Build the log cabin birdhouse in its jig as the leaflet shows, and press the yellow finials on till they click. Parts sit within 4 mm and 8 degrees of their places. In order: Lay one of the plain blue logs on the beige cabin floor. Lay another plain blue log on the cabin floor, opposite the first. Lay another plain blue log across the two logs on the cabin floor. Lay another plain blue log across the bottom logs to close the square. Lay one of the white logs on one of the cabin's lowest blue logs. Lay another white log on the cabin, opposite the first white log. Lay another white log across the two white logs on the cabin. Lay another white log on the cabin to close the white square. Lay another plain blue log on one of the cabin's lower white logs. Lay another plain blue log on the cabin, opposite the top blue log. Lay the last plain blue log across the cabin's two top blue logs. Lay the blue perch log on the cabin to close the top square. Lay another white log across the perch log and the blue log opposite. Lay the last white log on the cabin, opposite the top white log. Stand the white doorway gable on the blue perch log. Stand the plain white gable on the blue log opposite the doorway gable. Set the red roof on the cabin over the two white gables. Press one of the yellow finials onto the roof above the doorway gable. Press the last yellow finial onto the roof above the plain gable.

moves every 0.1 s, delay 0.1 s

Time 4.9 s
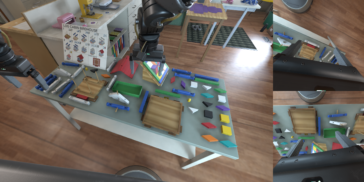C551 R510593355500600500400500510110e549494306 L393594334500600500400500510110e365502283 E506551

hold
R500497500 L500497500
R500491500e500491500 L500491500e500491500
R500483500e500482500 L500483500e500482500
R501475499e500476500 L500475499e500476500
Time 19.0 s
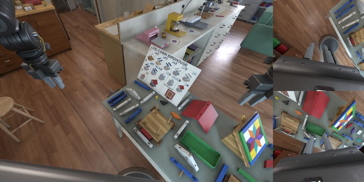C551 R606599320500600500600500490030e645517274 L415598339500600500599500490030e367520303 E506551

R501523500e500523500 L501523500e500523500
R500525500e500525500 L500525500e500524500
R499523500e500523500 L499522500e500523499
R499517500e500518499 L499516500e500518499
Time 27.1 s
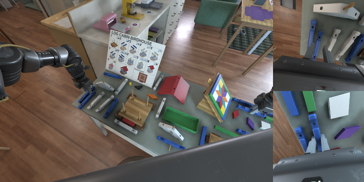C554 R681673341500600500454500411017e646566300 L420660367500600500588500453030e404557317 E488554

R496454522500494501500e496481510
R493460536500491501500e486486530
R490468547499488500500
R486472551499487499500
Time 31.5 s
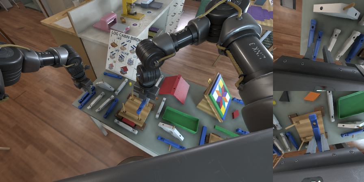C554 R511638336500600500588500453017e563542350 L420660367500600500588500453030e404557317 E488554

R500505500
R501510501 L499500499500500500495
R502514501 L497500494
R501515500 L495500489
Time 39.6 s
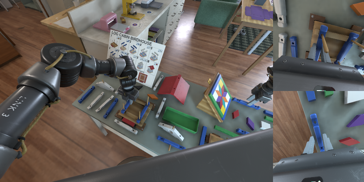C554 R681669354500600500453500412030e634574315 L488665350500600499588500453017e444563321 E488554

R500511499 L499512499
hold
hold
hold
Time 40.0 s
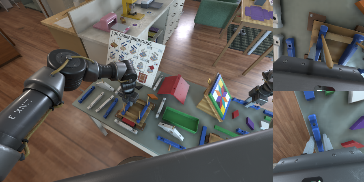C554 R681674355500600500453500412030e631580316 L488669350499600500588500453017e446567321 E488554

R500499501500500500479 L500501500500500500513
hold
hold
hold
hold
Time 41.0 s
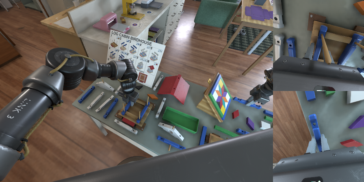C554 R681670355500600500453500412017e633576315 L488667350499600500588500453030e445565321 E488554

R477453514 L470469496500498500500
R468457521 L458486495500498500500
R463460525 L451502495500498500500
R463459525 L450510495499497500500
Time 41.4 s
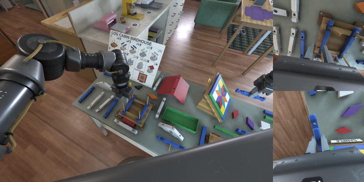C554 R674652360500600501453501412017e638560313 L478655349499600500589501455030e432556323 E488554

R464458522e498473504 L455511495
R464458521 L464509495500498500500
R462460521 L476506497
R459465521 L488504498
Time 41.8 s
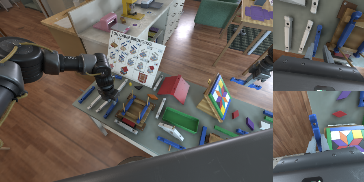C554 R661638368500600500453500412017e638550314 L462659347500600499590500457030e417557320 E488554

R454475523e487482513
R449487523e483487518
R446496522e481492520
R444499520e481492519
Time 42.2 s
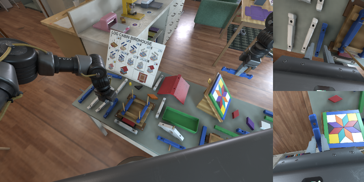C554 R641624378500600500453500412017e633542319 L457660346499600500591501458030e414557320 E488554

R443501517e480493519
R442500514e480495518
R442500512e480497517
R440500509e478493517
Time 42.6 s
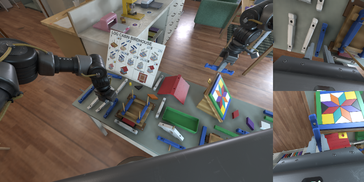C554 R619625385501600500453500412017e625540327 L457660346499600500591501458030e414558320 E488554

R441501506e477494517
R440503503e476496517
R441506499
R441508496
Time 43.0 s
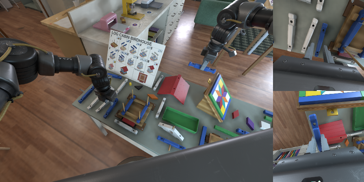C554 R595625388500600500453500412017e616538333 L457660346499600500591501458030e414558320 E488554

R442508494
R441508491e473501515
R442507488e471495514
R442507485e469497514
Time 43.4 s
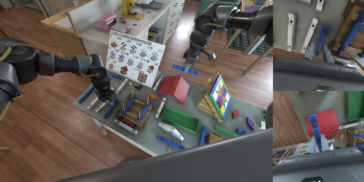C554 R571629385500600500453500412017e606540339 L457660346499600500591501458030e414558319 E488554

R443508482e470502513
R445508480e470504512
R446508478e469503511
R446507476
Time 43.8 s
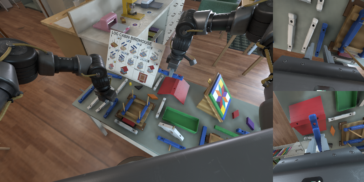C554 R551631379500600500453500412017e594539345 L458660346499600500591501458030e414558320 E488554

R447507473
R448507471
R450507470
R450508468
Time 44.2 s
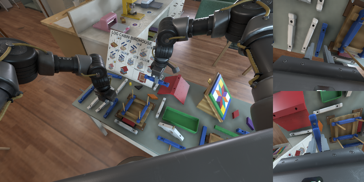C554 R527635368500600500453500412017e580542349 L458660346499600500591501458030e414557320 E488554

R455506470e461505504
R462505473e465503502
R475503481
R488502490
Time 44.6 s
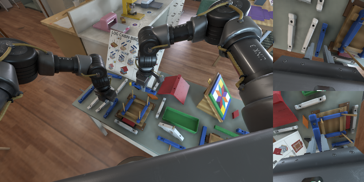C554 R509638356500600500453501412017e564544350 L458660346499600500591501458030e414557320 E488554

hold
hold
hold
R500505500
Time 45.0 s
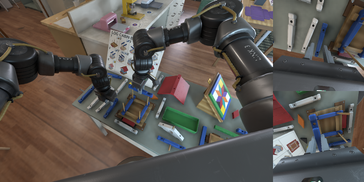C554 R506638353500600500453500412017e561545350 L457660346499600500591501458030e414557319 E488554

R500511499
R500516499
R500519500500501500500 L501501500
R500526500 L503507499
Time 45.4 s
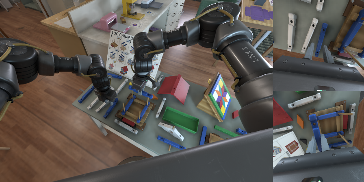C554 R506641353500600500453500412017e561548351 L458660346499600500591501458030e414557320 E488554

R500534500 L506515497
R500539500 L505523497
R500540500e495526498 L503527499
R500535500e494522498 L501525500
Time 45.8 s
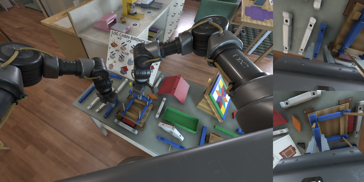C554 R506652353500600500452500412017e560557351 L459664346499600500591501458030e416562320 E488554

R500527500 L500520500500500499500
R500516500 L499512499
hold
hold
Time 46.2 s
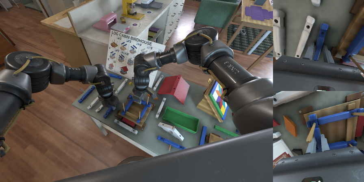C554 R506666353500600500453500412017e558564350 L459673345500600499591500458030e417568319 E488554

hold
hold
R500502500500500500513 L500500500500500500479
hold
hold
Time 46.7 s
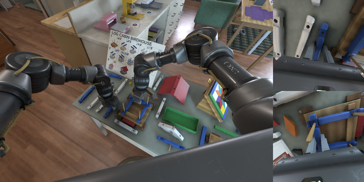C554 R506666353500600500453500412017e557565350 L459674345500600500591500458030e417568319 E488554

hold
R500499499
hold
R500490500500499500495 L501492500
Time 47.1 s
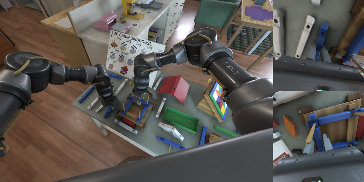C554 R506666353500600500453500412030e557565350 L459673345500600500591500458017e417568319 E488554

R500476502 L501477500500499500500
R501467507500494500500 L504461499500495500500e496470503
R503471513500487500500 L508453496500489500500
R504480518500482500500 L513453493500484500500
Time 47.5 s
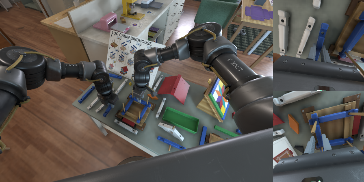C554 R506659354500600500455500410025e559559350 L460666345500600500592500460017e416562319 E488554

R505489520500480500500 L514458493499481501500
R505496520500480500500 L515463493499480501500
R506499519500479500500e499491500 L515464494499480500500
R507501518500479500500 L515466493500480500500e507477500
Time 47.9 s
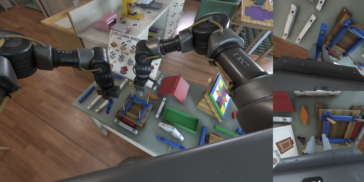C554 R508653362500600500480500402025e560554351 L465648343500600500599500484017e416551320 E488554

R508501517500479500500 L515466493500479500500e511472500
R509502515500480500500 L516473492499480500500e512476500
R510502515500480500500 L516481493499480500500e510483500
R512504514500479500500 L515491492500480500500e512487500
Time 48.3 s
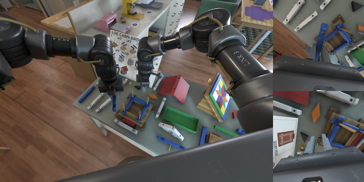C554 R511653369500600500509500400025e560551351 L471635340500600500599500512017e419542320 E488554

R512504514500479500500 L515495493500480500500e513493501
R513503513501480500500 L515498493500479500500e513497501
R513504511501480500500 L516500493500479500500e512504502
R515503511500480500500 L514500493500480500500e510505502
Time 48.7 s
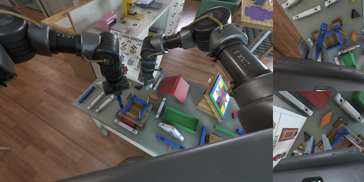C554 R516655374500600500538500407025e560550351 L478632337500600500592500540017e425538321 E488554

R516503511500480500500e511504500 L515499493499480500500e513497501
R517504509500480500500 L515501493499480500500e517494500
R518505507500479500500e515508500 L515502493500480500500e511494500
R518503508500479500500e514504500 L516504493500480500500e512507502
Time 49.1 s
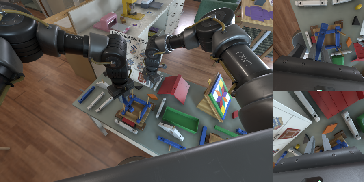C554 R522657378500600500562500421025e564551351 L484632335500600499577501564017e430538321 E488554

R519504506500480500500 L515510492500480500500e514514502
R518503506500481500500 L514514493500481500500e514516502
R518502504500483500500e515503499 L512513494500483500500e510516502
R513501502500488500500e514505499 L509508496500488500500e506511502
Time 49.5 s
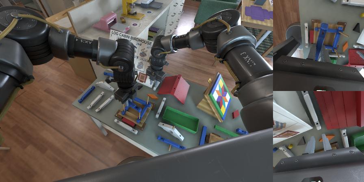C554 R528658381500600500580500440025e569552351 L489635332500600500559500581017e435542322 E488554

R507502500500494500500
hold
R499500500 L499500500
hold
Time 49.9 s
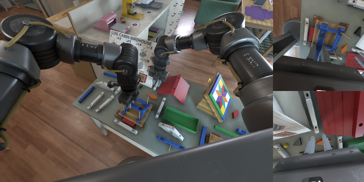C554 R532659382500600500588500452025e572554350 L492638331500600500547500588017e437545322 E488554

L500501500
L500506499
L500511499
L499516499
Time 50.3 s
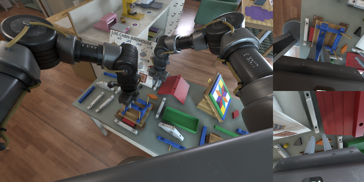C554 R533659382500600500587500451025e572554350 L492639331500600500547500588017e437545322 E488554

R499501500 L499519500
R497507501 L499526500
R496515502 L500534500
R496524502 L500539500
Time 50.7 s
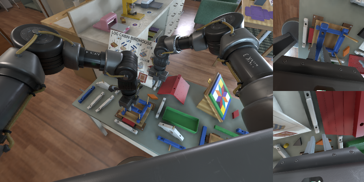C554 R532659382500600500587500451025e572554350 L492647331500600499547501588017e438551322 E488554

R498527502 L500540500
R500526500 L500535500
R500520500 L500527500
R500511500 L500515500501500500500
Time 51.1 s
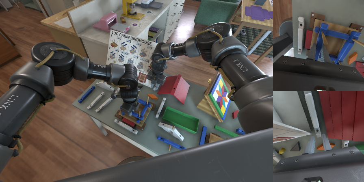C554 R531669383500600499587500451025e568562350 L492662331500600499547501588017e440563322 E488554

L500505499
hold
R500500500
hold
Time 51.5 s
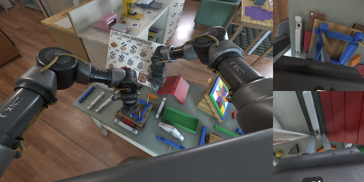C554 R531672383500600500587500451025e567565350 L492666331500600500547500588017e440566322 E488554

L500502499500500500513
hold
hold
hold
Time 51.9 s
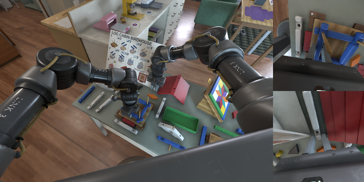C554 R531672383500600500587500451025e567564350 L492666331500600500547500588028e440566322 E488554

hold
hold
L499491501e500491501
L499477502500499500500e497480502
L497461505500496500500e495470504
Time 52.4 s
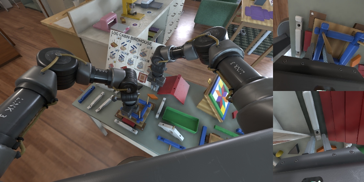C554 R531672383500600500587500451025e567564350 L492666331500600500547500588030e440565321 E488554

L495451507500492500500
L492446512500489500500
L490448515499487500500
L488462517499484500500e492465498
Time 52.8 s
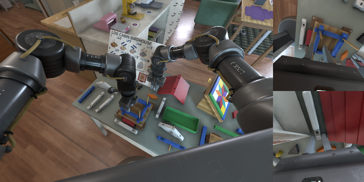C554 R531672383500600500587500451025e567564350 L490650333500600501540499591030e436552322 E488554

L486479518499481501500e494475498
L484494518500481501500e492491499
L483501517500480500500e488503500
L482502517500480500500
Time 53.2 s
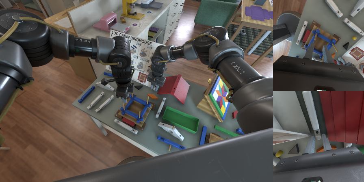C554 R531672383500600500587500451025e567564350 L484637341499600500515500599030e432542322 E488554

L481504515500480500500
L481506513500480500500
L481509511500480500500
L480514510500481500500
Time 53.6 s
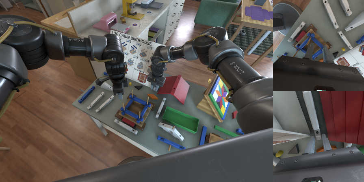C554 R531672383500600500587500451025e567565350 L477639347500600500487500599030e427545322 E488554

L479517509500481500500
L478519509500480500500
L478520507500480500500
L477520506501480500500
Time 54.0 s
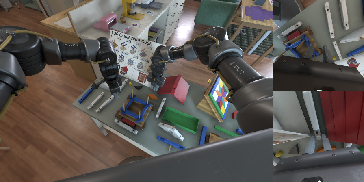C554 R531672383500600500587500451025e567565350 L469645351500600499461501592030e422551321 E488554

L477520504501480500500
L476520503500480500500
L475519502500481500500
L476518500500482501500e486511496
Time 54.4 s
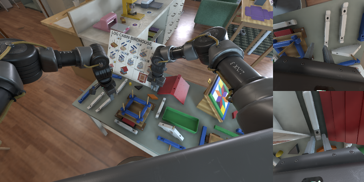C554 R531672383500600500587500451025e567565350 L460652352500600500439500579030e415559320 E488554

L479516499500484501500
L486511499500489500500
hold
L498501500
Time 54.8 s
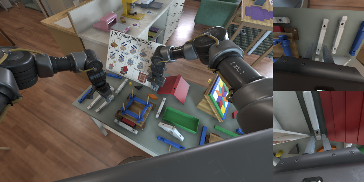C554 R531672383500600500587500451025e567564350 L451660352500600500421500562030e410563318 E488554

hold
hold
R500500500500500500484
hold
hold
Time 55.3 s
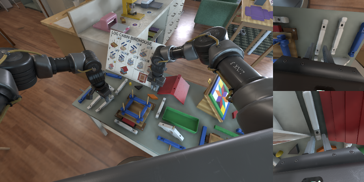C554 R531672383500600500587500451025e567564350 L450660352500600500421500561030e409563318 E488554

hold
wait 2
R498498496
R495496489
R493497483
